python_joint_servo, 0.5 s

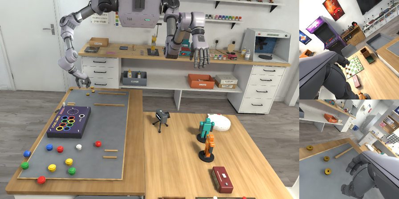R joints -41 55 109 87 -63 -105, 145 -395 999, 1 1 -100, -21 98 1, 35, tips 15 22 124, 23 72 125, 5 72 125, -11 40 66, -27 38 60. L joints 40 -3 105 -3 -108 -1, 589 256 1362, 0 0 -100, -100 0 0, 96, tips 15 12 123, 26 -105 124, 5 -106 125, -16 -106 122, -40 -102 103. Torso joints 747. Base. Camera 1635 -131 1723, -86 14 -48, 12 99 7
right.servo_j([-0.722, 0.957, 1.899, 1.516, -1.107, -1.834])
right.gripper.move(0.035)
right.move_thumb(0.015, 0.022, 0.124)
right.move_index(0.023, 0.072, 0.125)
right.move_middle(0.005, 0.072, 0.125)
right.move_ring(-0.011, 0.040, 0.066)
right.move_little(-0.027, 0.038, 0.060)
left.servo_j([0.693, -0.052, 1.832, -0.056, -1.880, -0.016])
left.gripper.move(0.096)
left.move_thumb(0.015, 0.012, 0.123)
left.move_index(0.026, -0.105, 0.124)
left.move_middle(0.005, -0.106, 0.125)
left.move_ring(-0.016, -0.106, 0.122)
left.move_little(-0.040, -0.102, 0.103)
torso.move(0.747)
base.move(0.000, 0.000, 0.000)

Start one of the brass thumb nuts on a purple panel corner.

right.servo_j([-0.721, 0.957, 1.899, 1.514, -1.109, -1.833])
right.move_index(0.023, 0.071, 0.125)
right.move_little(-0.027, 0.037, 0.059)
left.servo_j([0.691, -0.052, 1.834, -0.054, -1.879, -0.014])
base.move(-0.006, 0.042, -0.108)
